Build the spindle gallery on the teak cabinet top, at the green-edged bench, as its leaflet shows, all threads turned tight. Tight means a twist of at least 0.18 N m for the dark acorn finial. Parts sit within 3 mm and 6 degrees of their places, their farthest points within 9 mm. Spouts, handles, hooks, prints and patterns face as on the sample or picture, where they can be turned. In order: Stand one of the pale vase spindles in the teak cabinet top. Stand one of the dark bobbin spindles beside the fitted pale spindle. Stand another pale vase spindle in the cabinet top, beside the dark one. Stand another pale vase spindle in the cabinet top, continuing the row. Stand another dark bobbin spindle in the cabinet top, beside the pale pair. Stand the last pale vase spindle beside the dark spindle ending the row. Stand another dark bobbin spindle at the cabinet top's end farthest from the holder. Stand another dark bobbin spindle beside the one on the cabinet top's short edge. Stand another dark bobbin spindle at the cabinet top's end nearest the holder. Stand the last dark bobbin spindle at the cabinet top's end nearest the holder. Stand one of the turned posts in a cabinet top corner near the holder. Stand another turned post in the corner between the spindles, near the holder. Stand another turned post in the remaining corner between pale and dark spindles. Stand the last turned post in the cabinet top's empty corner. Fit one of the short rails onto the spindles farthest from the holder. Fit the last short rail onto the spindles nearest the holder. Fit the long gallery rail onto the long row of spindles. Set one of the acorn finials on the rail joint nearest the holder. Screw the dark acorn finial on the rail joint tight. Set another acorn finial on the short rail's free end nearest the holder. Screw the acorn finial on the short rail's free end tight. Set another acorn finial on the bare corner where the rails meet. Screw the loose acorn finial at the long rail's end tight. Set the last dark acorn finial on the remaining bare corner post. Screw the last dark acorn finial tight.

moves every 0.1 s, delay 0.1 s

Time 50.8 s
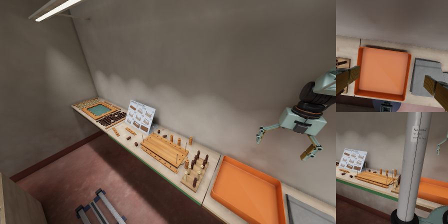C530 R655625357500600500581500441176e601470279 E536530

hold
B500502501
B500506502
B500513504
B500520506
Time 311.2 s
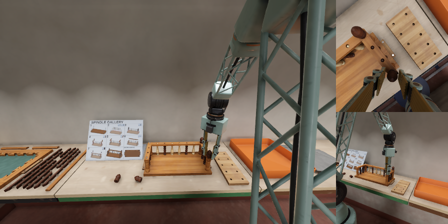C520 R565619390500600500572500431040e552455304 E479520

R500500500500458500500
R500500500500459500500
R500500500500459501500
R500500500500459501500
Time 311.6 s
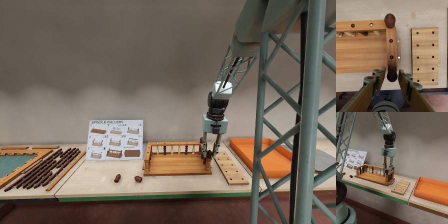C520 R565619390500600500600500493040e552455304 E479520

R500500500500459500500
R500500500500459500500
R500500500500459500500
R500500500501459500500
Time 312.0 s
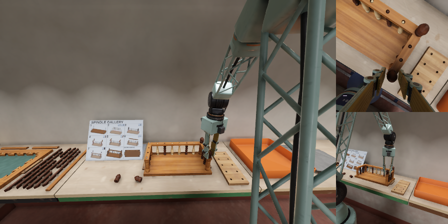C520 R565619390500600500586501552040e552455304 E479520

R500500500501458500500
R500500500500459500500
R500500500500459500500
R500500500500459500500
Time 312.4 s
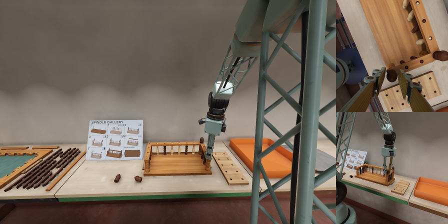C520 R565619390500600500540500591040e552455304 E479520

R501500500500459500500
R500500501500459500500
R500500500500459500500
R500500500500458500500
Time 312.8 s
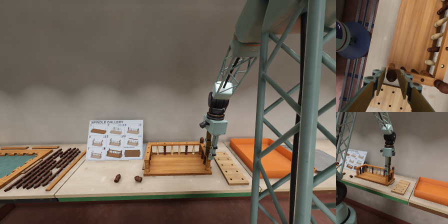C520 R565619390500600500481500598040e552455304 E479520

R500500500500458500500
R500500500500459500500
R500500500500459500500
R500500500500461500460
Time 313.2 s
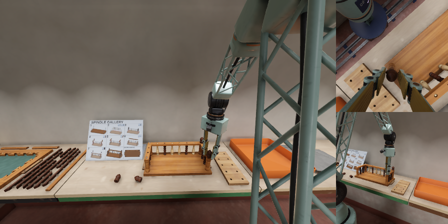C520 R565619391500600500427500569040e552455305 E479520

R500500500500474500500
R500500500500488500500
hold
hold
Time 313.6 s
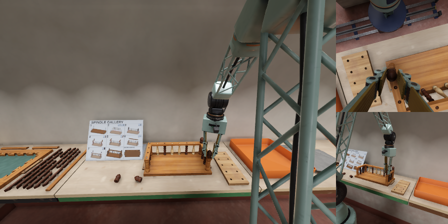C520 R565619390500600499406500535028e552455304 E479520

hold
hold
hold
R499500500500517500500
R499500500500534500500
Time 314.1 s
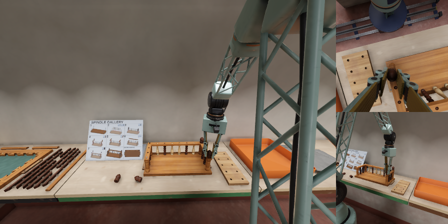C520 R565619390500600499407500537027e552455305 E479520

R499500500500542500500
R499500500500542500500
R499500500500542500500
R499500500500542500500
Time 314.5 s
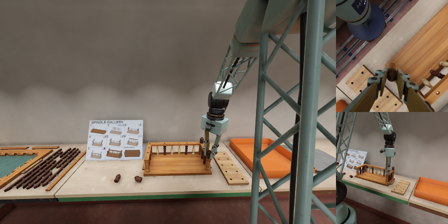C520 R565619390500600499444500583027e552455305 E479520

R499500500500542500500
R499500500500542500500
R499500501500542500500
R499500501500543500500
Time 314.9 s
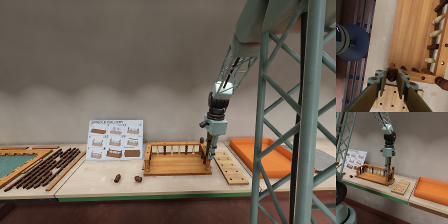C520 R565619390500600500501500600027e552455304 E479520

R499500501500543500500
R499500501500542500500
R499500501500542500500
R499499501500542500500
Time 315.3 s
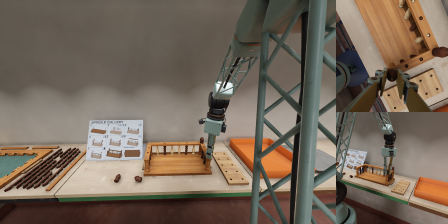C520 R565619390500600500559500581027e552455304 E479520

R499499501500542500500
R499499501500542500500
R499499502500542500500
R499499502500542500500
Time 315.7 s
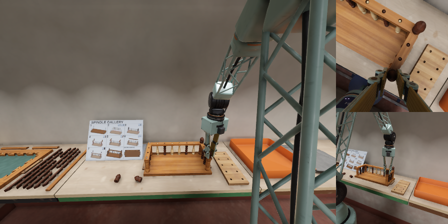C520 R565619390500600500592500539027e552455304 E479520

R499499502500542500500
R499499502500543500500
R500499502500543500500
R500499502500542500500
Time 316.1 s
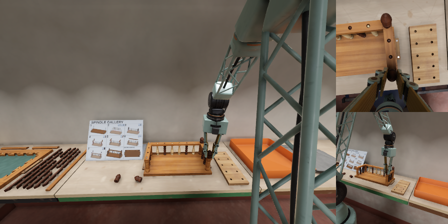C520 R565619390500600500596500471027e552455304 E479520

R500499502500542500500
R500499501500542500500
R500499501500542500500
R500499501500542500500
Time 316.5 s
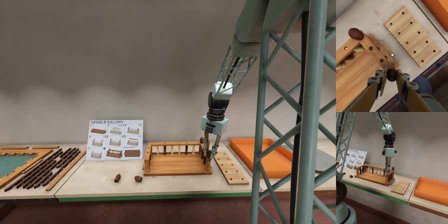C520 R565619390500600500562500422027e552455304 E479520

R500499501500542500500
R500499501500542500500
R500499501500541500500
R500499501500542500500
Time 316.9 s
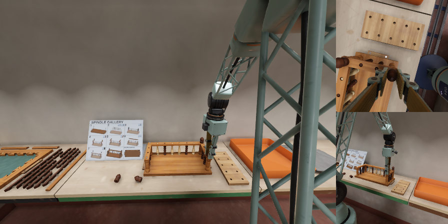C520 R565619390500600500505500400027e552455304 E479520

R500499501500541500500
R500499501500541501500
R500499500500541501500
R500499500500542500500
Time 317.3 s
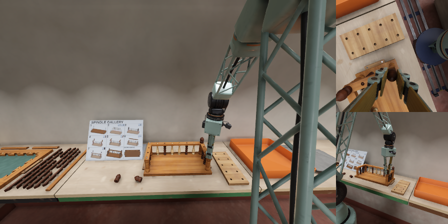C520 R565619390500600500447500415027e552455304 E479520

R500499500499542500500
R500499500499541500500
R500499500500541500500
R500499500500539500513
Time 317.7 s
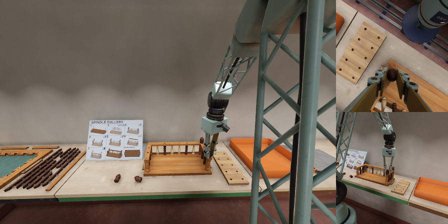C520 R565619390500600500408500461027e552455305 E479520

R500499500500527500500
R500499500500512500500
hold
R500499500500501500500
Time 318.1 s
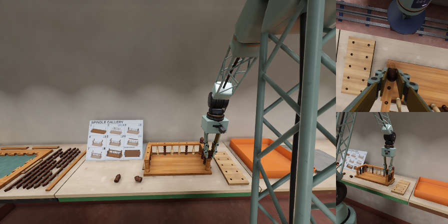C520 R565619390500600500400500493027e552455305 E479520

hold
hold
hold
hold
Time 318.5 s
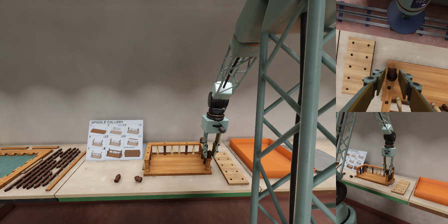C520 R565619391500600500400500494040e552455304 E479520

R500500500500483500500
R500500500500465500500
R500500500500458500500
R500500500500458500500
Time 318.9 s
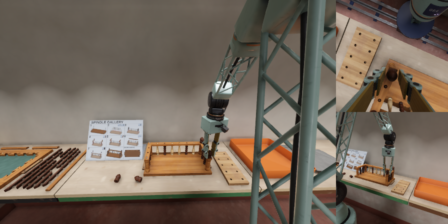C520 R565619391500600500407500463040e552455304 E479520

R500500500500459500500
R500500500500459500500
R500500500500459500500
R500500500500459500500
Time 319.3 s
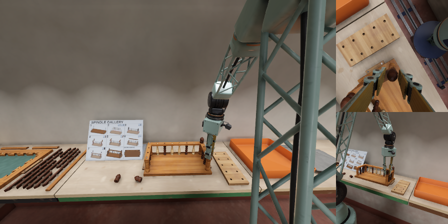C520 R565619390500600500446500416040e552455304 E479520

R500500500500458500500
R500500500500459500500
R500500500500459500500
R500500500500459500500
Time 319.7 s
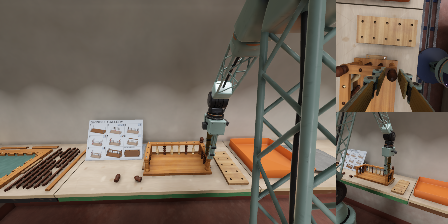C520 R565619391500600500504500400040e552455304 E479520

R500500500500459500500
R500500500500459500500
R500500500500458500500
R500500500500458500500
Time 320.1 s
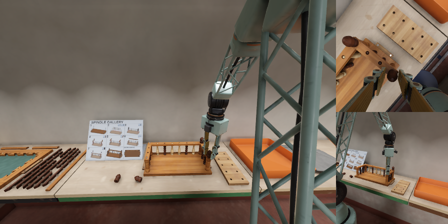C520 R565619391500600500561500421040e552455304 E479520

R500500500500459500500
R500500500500459500500
R500500500500459500500
R500500500500459500500
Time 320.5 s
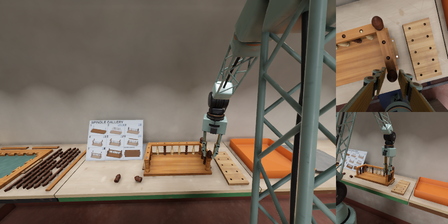C520 R565619391500600500593500463040e552455304 E479520

R500500500500459500500
R500500500500459500500
R500500500500459500500
R500500500500459500500
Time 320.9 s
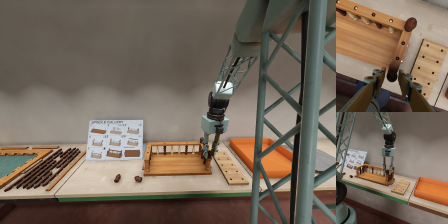C520 R565619391500600500595500531040e552455304 E479520

R500500500500459500500
R500500500500458500500
R500500500500458500500
R500500500500459500500
